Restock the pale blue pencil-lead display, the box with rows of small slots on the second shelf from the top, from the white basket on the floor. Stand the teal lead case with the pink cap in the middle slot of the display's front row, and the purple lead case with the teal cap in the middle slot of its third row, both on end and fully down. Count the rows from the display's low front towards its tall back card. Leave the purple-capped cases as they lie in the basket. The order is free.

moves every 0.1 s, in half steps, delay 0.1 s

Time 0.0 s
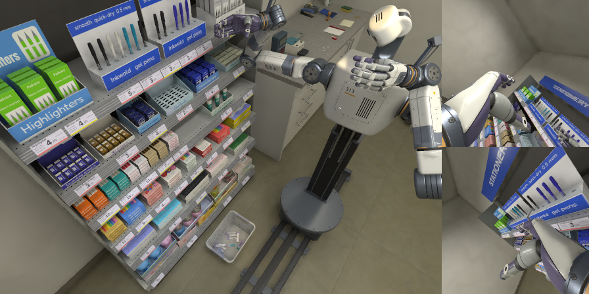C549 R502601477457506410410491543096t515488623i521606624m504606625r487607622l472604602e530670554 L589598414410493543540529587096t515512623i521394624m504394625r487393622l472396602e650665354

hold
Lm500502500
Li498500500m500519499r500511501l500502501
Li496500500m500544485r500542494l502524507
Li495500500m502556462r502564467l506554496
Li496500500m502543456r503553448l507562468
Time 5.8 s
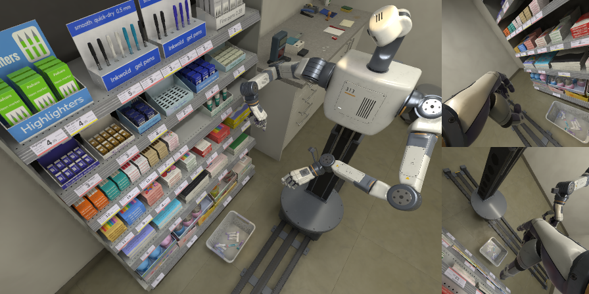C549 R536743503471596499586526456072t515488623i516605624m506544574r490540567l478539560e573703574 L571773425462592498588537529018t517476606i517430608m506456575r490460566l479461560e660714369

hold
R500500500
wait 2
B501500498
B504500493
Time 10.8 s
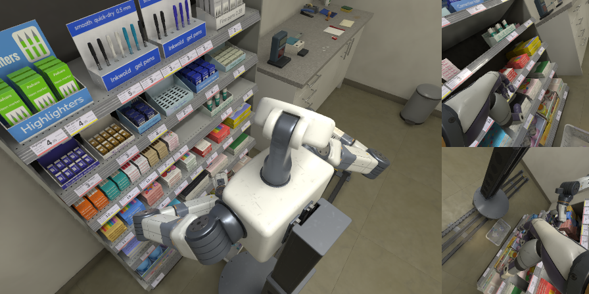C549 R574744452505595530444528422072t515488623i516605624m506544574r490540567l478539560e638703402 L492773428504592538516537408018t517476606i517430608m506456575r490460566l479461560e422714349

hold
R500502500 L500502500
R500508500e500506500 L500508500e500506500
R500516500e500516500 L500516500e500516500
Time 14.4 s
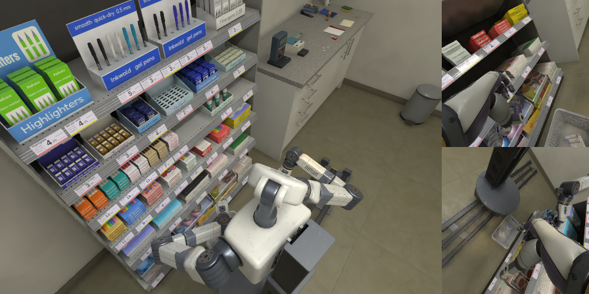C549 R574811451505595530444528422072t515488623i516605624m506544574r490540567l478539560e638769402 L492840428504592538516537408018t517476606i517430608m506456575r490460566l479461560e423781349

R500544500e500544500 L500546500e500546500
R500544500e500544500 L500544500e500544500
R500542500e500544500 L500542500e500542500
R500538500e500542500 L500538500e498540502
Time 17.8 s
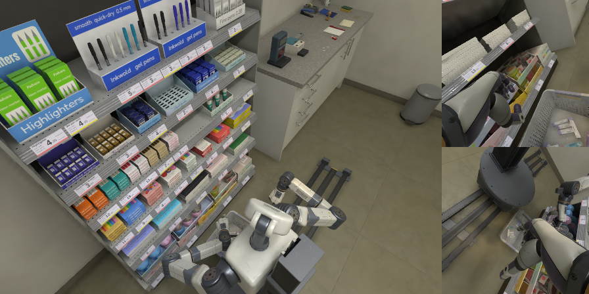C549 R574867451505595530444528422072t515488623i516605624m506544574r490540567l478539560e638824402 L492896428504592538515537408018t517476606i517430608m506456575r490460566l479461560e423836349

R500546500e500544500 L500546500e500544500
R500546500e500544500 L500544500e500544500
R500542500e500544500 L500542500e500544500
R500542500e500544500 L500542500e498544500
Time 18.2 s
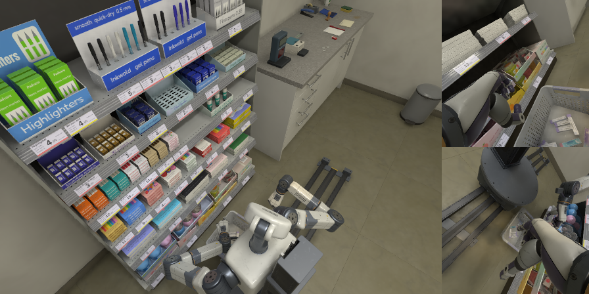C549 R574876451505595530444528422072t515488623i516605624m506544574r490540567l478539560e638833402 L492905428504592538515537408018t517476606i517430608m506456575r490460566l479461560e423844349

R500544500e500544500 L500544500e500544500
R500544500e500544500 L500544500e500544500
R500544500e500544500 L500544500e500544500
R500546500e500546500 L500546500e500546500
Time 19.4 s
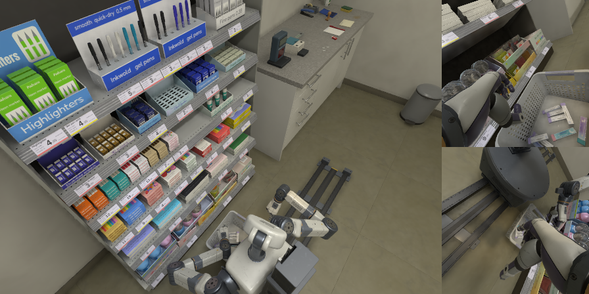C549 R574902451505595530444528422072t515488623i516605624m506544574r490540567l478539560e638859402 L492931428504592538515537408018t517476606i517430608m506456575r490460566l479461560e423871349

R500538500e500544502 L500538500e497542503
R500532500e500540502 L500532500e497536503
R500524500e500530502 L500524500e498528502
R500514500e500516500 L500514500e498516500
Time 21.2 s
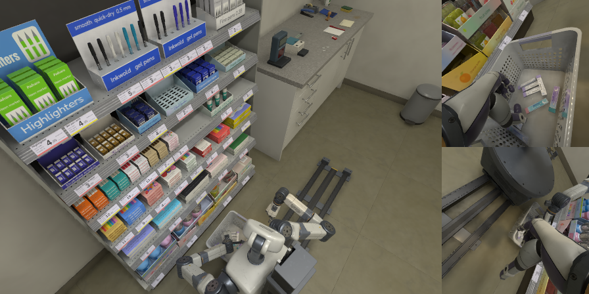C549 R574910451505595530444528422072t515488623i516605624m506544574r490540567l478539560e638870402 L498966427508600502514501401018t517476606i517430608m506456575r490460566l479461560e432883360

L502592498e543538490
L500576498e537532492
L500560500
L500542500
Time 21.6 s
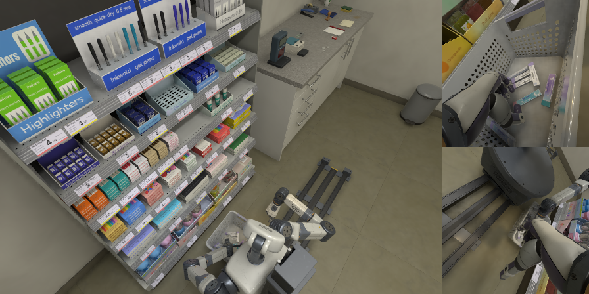C549 R574910451505595530444528422072t515488623i516605624m506544574r490540567l478539560e638870402 L499984426508600501514500401018t517476606i517430608m506456575r490460566l479461560e441890359

L500528500
L500516500
hold
hold
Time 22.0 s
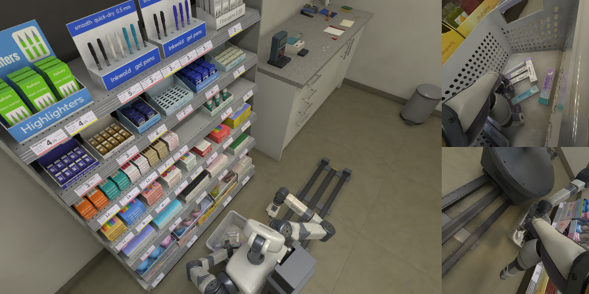C549 R574910451505595530444528422072t515488623i516605624m506544574r490540567l478539560e638870402 L499989427508600501514500401018t517476606i517430608m506456575r490460566l479461560e445894357

hold
L500502498
L500506498
L500510498
L500510498
L498510498
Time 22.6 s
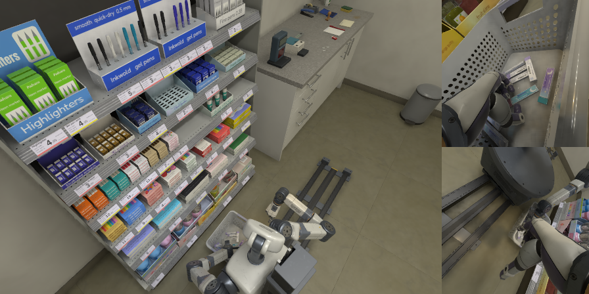C549 R574910451505595530444528422072t515488623i516605624m506544574r490540567l478539560e638870402 L499990426508600501514500401018t517476606i517430608m506456575r490460566l479461560e446894357

L498508500
L500508502
L500508500
L500500500
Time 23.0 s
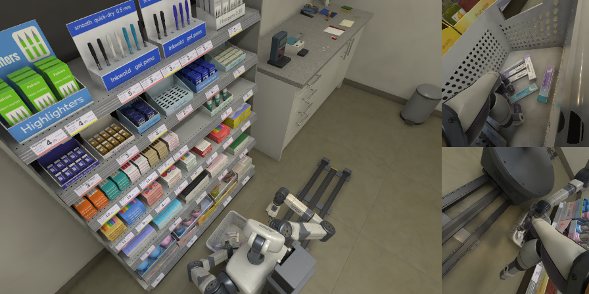C549 R574910451505595530444528422072t515488623i516605624m506544574r490540567l478539560e638870402 L498991426508600501514500401018t517476606i517431607m506456575r490460566l479461560e446895357

Lt500500501i499500501
hold
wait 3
L500502498t500495500i500505500
hold
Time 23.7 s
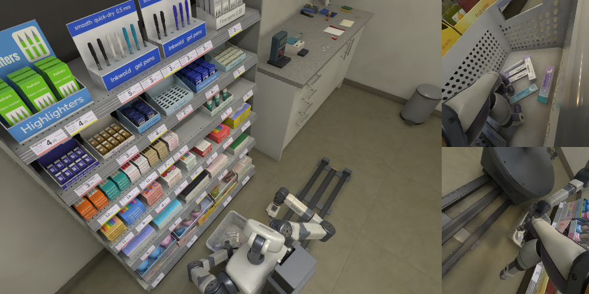C549 R574910451505595530444528422072t515488623i516605624m506544574r490540567l478539560e638870402 L499991426508600501514500401018t517476607i517431608m506456575r490460566l479461560e446895357

hold
Li500505500
Lt500498500i500505500
hold
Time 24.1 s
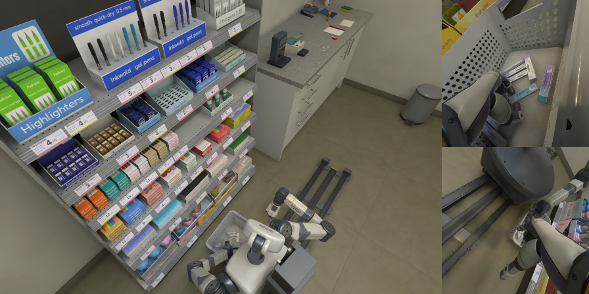C549 R574910451505595530444528422072t515488623i516605624m506544574r490540567l478539560e638870402 L498991426508600501514500401011t517471606i518435608m506456574r490460566l479461560e446895357

Lt501497500i501505500
Lt500500499i500501499
Lt500498498i500503498m500500498r500500498l500500498
L502502500t500496498i500504498m500500497r500500497l501500497
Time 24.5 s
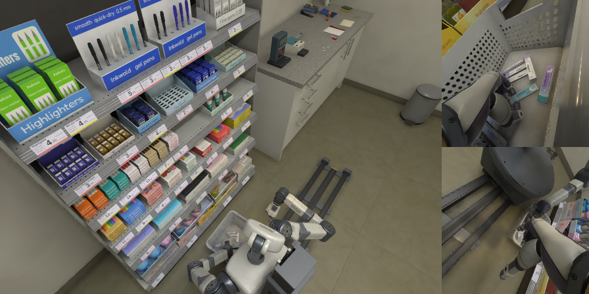C549 R574910451505595530444528422072t515488623i516605624m506544574r490540567l478539560e638870402 L498991426508600501514500401008t517470606i518439608m506456574r490460566l479461560e446895357

Li501504498m500500497
Lt501496499i501505499m500500497r500500497l501499497
Li501506498m500500497r500500497
Lt500496498m500500497l500500498
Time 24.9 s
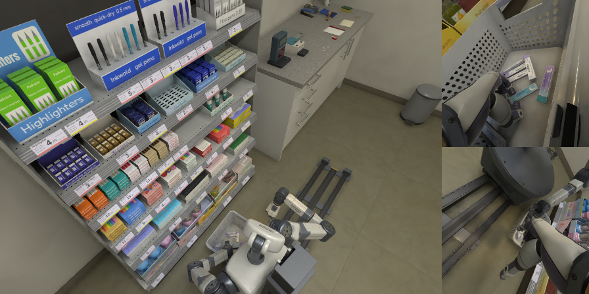C549 R574910451505595530444528422072t515488623i516605624m506544574r490540567l478539560e638870402 L499991426508600501514500401007t518469606i518439608m506456571r490460562l479460556e446895357

Lm500500497r500500497l500500498
hold
L500500500m500500497r500499497l500499498
L500494500
L500486500m500500497r500499498l500499498
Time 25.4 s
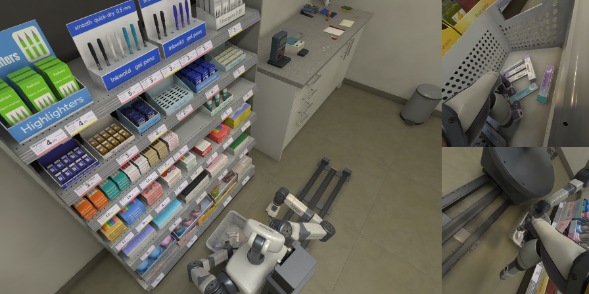C549 R574910451505595530444528422072t515488623i516605624m506544574r490540567l478539560e638870402 L499991426508600501514500401006t518469606i518439608m506456567r490460559l479460553e446895357

L498476500
L498464500
L498448500m500499498r499499499l500499499
R493506497498502500500 L500430500500500498500e461470509
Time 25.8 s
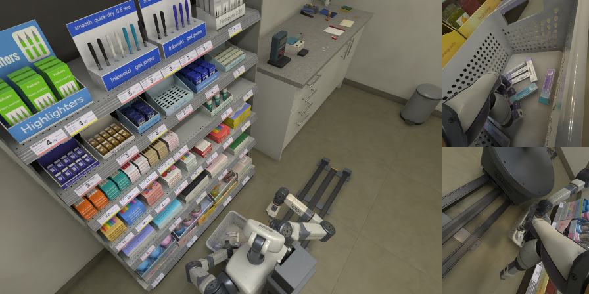C549 R574910451505595530444528422072t515488623i516605624m506544574r490540567l478539560e638870402 L498987426508600501514500401006t518469606i518439608m506456564r490459557l478459552e444893357

R480518494492504502500 L500412502e454460512
R461536490487506505500 L498396502500500500500e450452515
R442552486479510507500 L497378503500502502500e451446517
R424562480475512508500 L490372508503502505500e451438519
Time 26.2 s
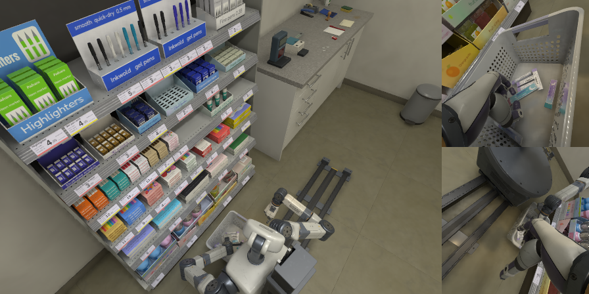C549 R570914450504597525442523422072t515488623i516605624m506544574r490540567l478539560e637871405 L498970426509600502514500401007t518469606i518439608m506455562r490458556l478458551e435886358

R408568473471510507500 L479372515504506509500e454432523
R398572467468508503500e445552555 L468376523507508513500e457428526
R391572463469506499500e428566553 L459378530508510519500e459422526
R388568457472502494500e413574542 L456380532509510523500e464418524
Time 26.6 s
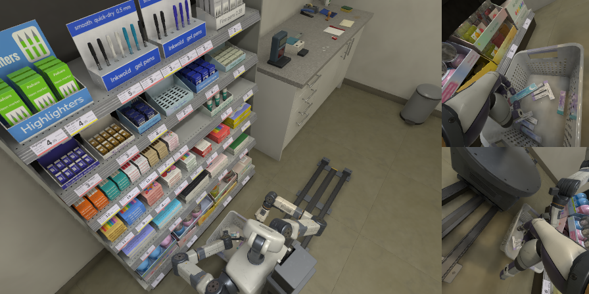C549 R553927445502600506436506423072t515488623i516605624m506544574r490540567l478539560e630878415 L494945429503600505510505401007t518469606i518439608m506455562r490458556l478458551e425873362

R387566451475500489500e397578535 L452380533511512522500e466414520
R391570451478496484500e389578525 L452382531511512522500e466410514
R399580451483494481500e385572515 L451382529510512525500e469408509
R417596459490492482500e392558504 L450380525510512525500e472406504
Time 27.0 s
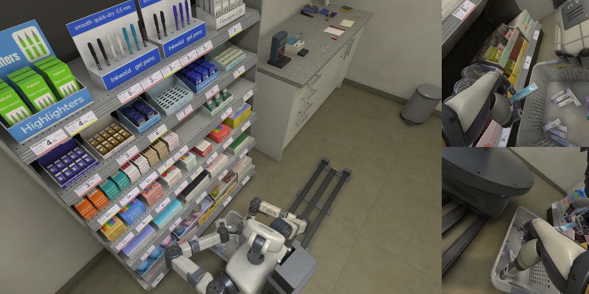C549 R532941435510599488436497423072t515488623i516605624m506544574r490540567l478539560e610893423 L485921436489599513502513401007t518469606i518439608m506455562r490458556l478458551e418857366

R444614471495494485500 L451382521510512525500e473404498
R469622482498496490500 L451380519510512525500e473406490
R488616492499498496500 L453380517508512525500e479404486
R495600497 L454378512508514525500e478406476
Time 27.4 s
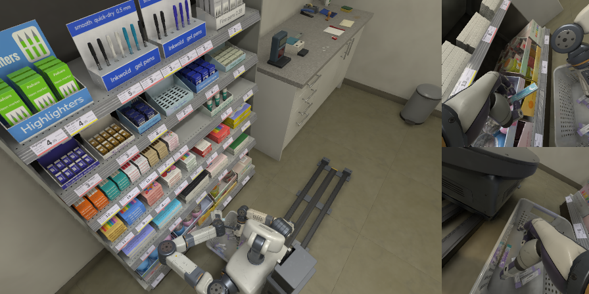C549 R520963428522596483439500420072t515488623i516605624m506544574r490540567l478539560e592903422 L474897440474594521491519402007t518469606i518439608m506455562r490458556l478458551e413838366

R500580500e473510490 L453376510508514525500e481406469
R500560500 L454378506510512525500e486410466
R500542502 L456376504510512525500e487412460
R500528500 L457380499508512527500e490418455
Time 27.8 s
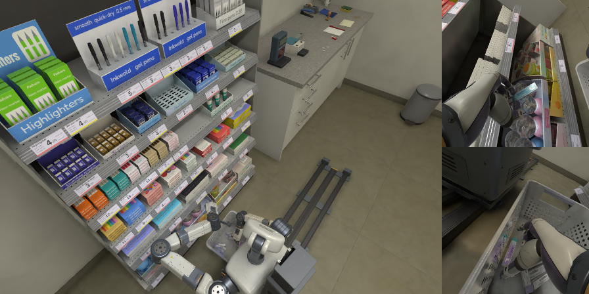C549 R520979428522596483440500420072t515488623i516605624m506544574r490540567l478539560e586905420 L465872443461587529478522405007t518469606i518439608m506455562r490458556l478458551e409819360

R500512500 L454376498508512527500e493420448
L458376495508512529500e494424444
L457376493508512529500e497430441
L459378489508512529500e499436439
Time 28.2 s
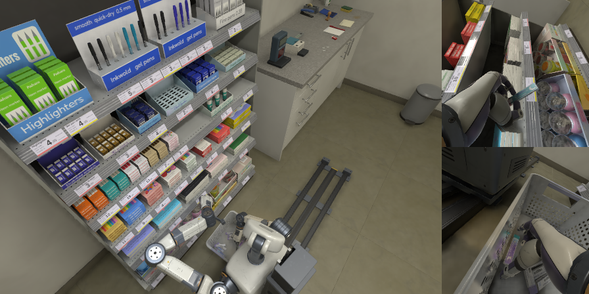C549 R519983428522596483440500420072t515488623i516605624m506544574r490540567l478539560e584906420 L455848443448577538466522409007t518469606i518439608m506455562r490458556l478458551e407804351

L460378484508512529500e500440434
L461378482509512531500e504446434
L463378480509512531500e506454433
L462378478509510533500e506460435
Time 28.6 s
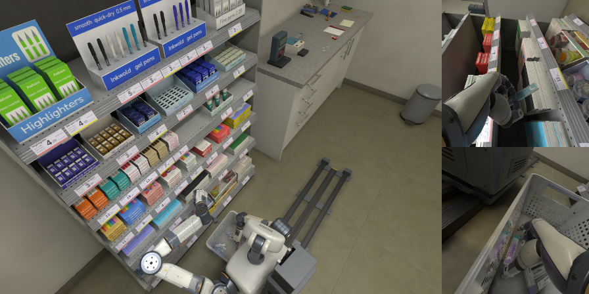C549 R519983428522596483440500420072t515488623i516605624m506544574r490540567l478539560e584906420 L447823440438562547454519413007t518469606i518439608m506455562r490458556l478458551e407792338

L463378473509510533500e506464435
L463380471510510535500t499497498i502507496r500499499e506470437
L464380469510510535500e506476437
L468386466510510535500e507480441
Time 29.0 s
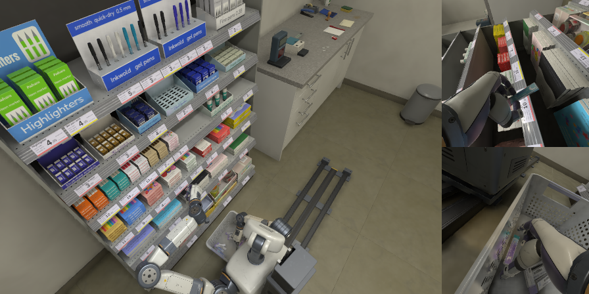C549 R520983428522596483440500420072t515488623i516605624m506544574r490540567l478539560e584906420 L439798436429544555444513418007t518469606i518439608m506455562r490458556l478458551e409784325

L472396467509508533500
L475414471507506529500
L481432478505504523500
L486448483506504517500
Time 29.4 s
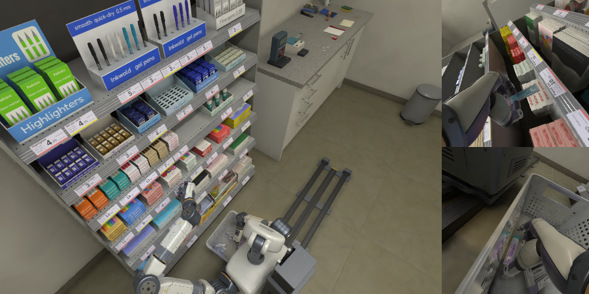C549 R519983428522596483440500420072t515488623i516605624m506544574r490540567l478539560e584906420 L433776430425524562438505422007t517469606i519439608m506455562r490457556l478458551e410781315

L489462486505502513500
L492478492
L497490497501500504500
hold
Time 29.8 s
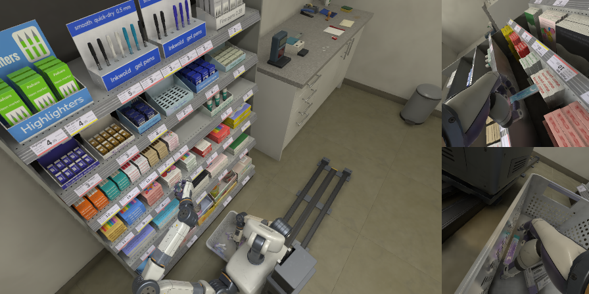C549 R519983428522596483440500420072t515488623i516605624m506544574r490540567l478539560e584906420 L431768427424515563436501423007t517469606i519439608m506455562r490457556l478458551e410781311

hold
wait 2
R498504500
R496508501
R496508501
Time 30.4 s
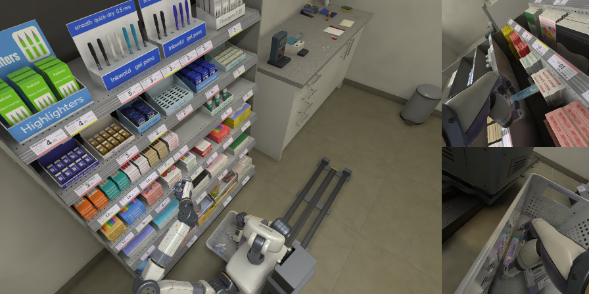C549 R519983428522596483440500420072t515488623i516605624m506544574r490540567l478539560e584906420 L431767427424514564436501423007t517469606i519439608m506455562r490457556l478458551e410781311

R496508501500502500500
R496508499
R496508499
R500508500
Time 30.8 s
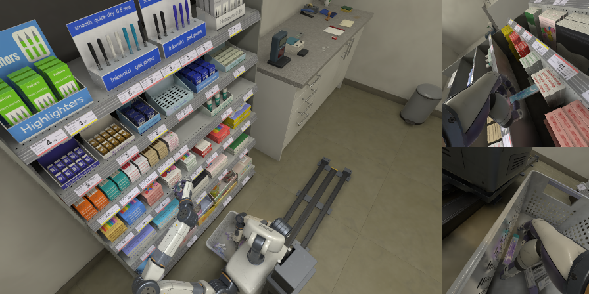C549 R519985428522596483439500421072t515488623i516605624m506544574r490540567l478539560e583906420 L431767427424514564436501423007t517469606i519439608m506455562r490457556l478458551e410781311

R500508502
R500508500
R500508500
R502508500
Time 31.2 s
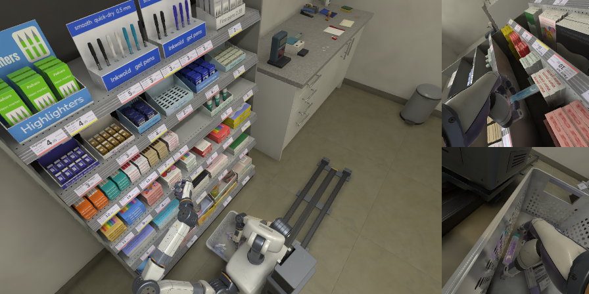C549 R518987428522596483439500421072t515488623i516605624m506544574r490540567l478539560e581907420 L431767427424514564436501423007t517469606i519439608m506455562r490457556l478458551e410781311

R500508500
R500500500
Ri499500500
hold
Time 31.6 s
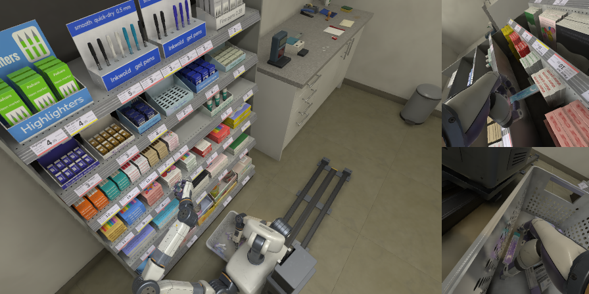C549 R518987428522596483439500421073t516487623i516606624m506544574r490540567l478539560e581907420 L431767427424514564436501423007t517469606i519439608m506455562r490457556l478458551e410781311

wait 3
Rt499503501i500498501
Rt500512502i500489502
hold
Rt500507501i500492501
Rt499505500i500494500
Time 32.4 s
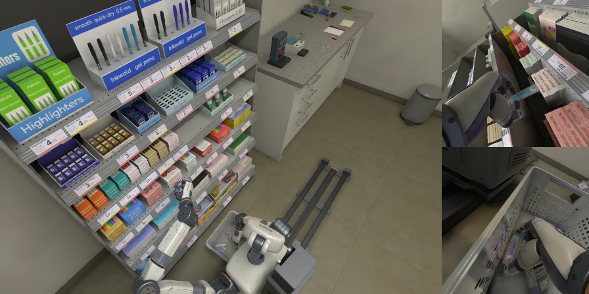C549 R518987428522596483439500421063t516494624i515598625m506544574r490540567l478539560e581907420 L431767427424514564436501423007t517469606i519439608m506455562r490457556l478458551e410781311

Rt499505500
hold
Rt499505501i500495501r500500499l501500499 Lt500497499i500507497
Rt499509501i500491501m500500497r500500497l501500497
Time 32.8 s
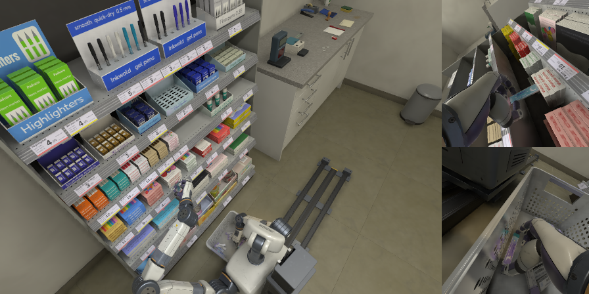C549 R518987428522596483439500421059t516496624i515595625m506544574r490540567l478539560e581907420 L431767427424514564436501423007t517469606i519439608m506455562r490457556l478458551e410781311

hold
Rm500500497r500500497
Rm500500497r500500497l500500497
hold
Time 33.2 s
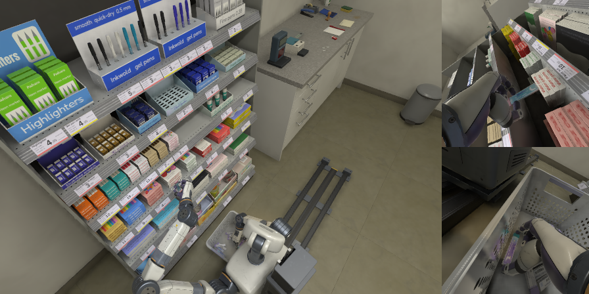C549 R518987428522596483439500421057t516497624i515593625m506544571r490540563l479539557e581907420 L431767427424514564436501423007t518469607i518439608m506455562r490457556l478458551e410781311

Rm500500497r500501497
R502504498m500500497l500501498
R499500496500504500500
R497496495500510500500
R490494494500518500500t500508501r500501499
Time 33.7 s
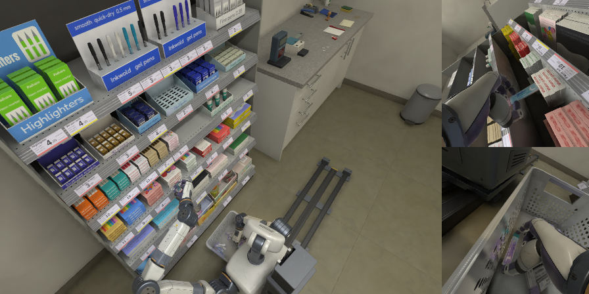C549 R518987428522596483438500421056t515497624i515593625m506544567r490540560l478540554e582907420 L431767427424514564436501423007t518469607i518439608m506455562r490457556l478458551e410781311

R482496494500526500500
R478498493500534500500
R475500491500538500500
R474500492500540500500
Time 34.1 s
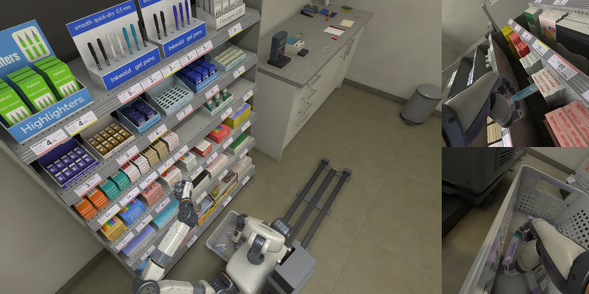C549 R515986427519596480426500432056t515497624i515593625m506544566r490541559l478540554e584907416 L431767427424514564436501423007t518469607i518439608m506455562r490457556l478458551e410781311

R475500491500538500500
R480502492500534500500
R485506495500526500500
R489510496500516500500
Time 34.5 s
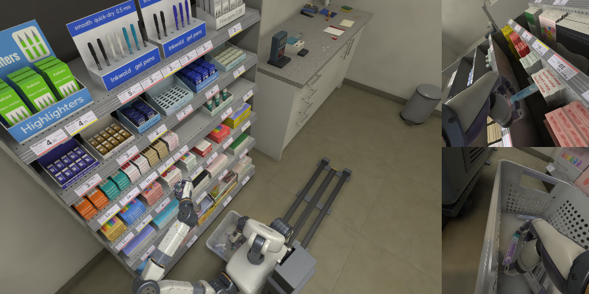C549 R510986425513596475411500454056t515497624i515593625m506544566r490541559l478540554e586909410 L431767427424514564436501423007t518469607i518439608m506455562r490457556l478458551e410781311

R494510499502510500500t501505501i500496501
Rt500501500i500499500
Rt500499500i499502500
Rt500497500i499504500
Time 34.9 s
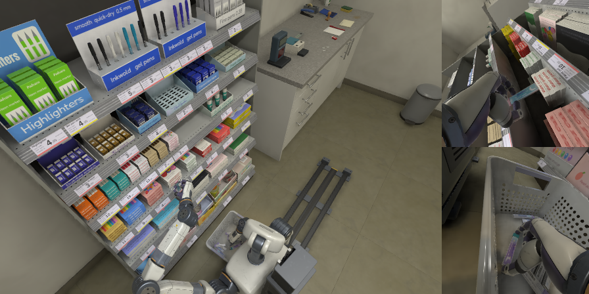C549 R508987425511596474408500462057t515496624i516593626m506544566r490541559l478540554e586909408 L431767426424514564436501423007t518469607i518439608m506455562r490457556l478458551e410781311

Rt500495500i499508500m500500501r500500501l500500501 L500500500
Rt500495500i499509499m500500504r500499503l500499502
Rt500498500i499507498m500500506r500499505l500499504
R502504498500498500500t499500500i499503499l501499504
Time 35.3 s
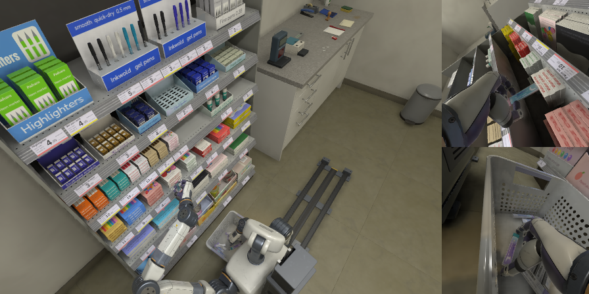C549 R508987425510596475408500462066t516491624i516601625m506544568r490541560l478540554e586909408 L431767427424514564436501423007t518469607i518439608m506455562r490457556l478458551e410781311

R502500498t499502501i499501500m500500504r500500504l501500504
R502492498t500507502i500496501m500500501r500500501l501500501
R502478500500498500500t499508502i500494502m500500497r500501498l500501498
R500462500500494500500t500506501r500500497
